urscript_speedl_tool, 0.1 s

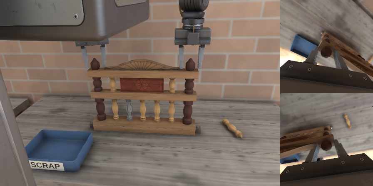R 164 224 724, 0 100 0, 99 0 -12, 50. L -171 224 774, 0 100 0, 98 0 18, 50. Camera 495, -2 41 91, 100 4 0

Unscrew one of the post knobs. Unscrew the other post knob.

speedl(in_tool([0.000, 0.000, 0.000, 0.00, 0.00, 0.00]), a=5) # right
rq_move(232) # right
speedl(in_tool([0.007, 0.001, 0.001, 0.00, 0.00, 0.00]), a=5) # left
rq_move(231) # left
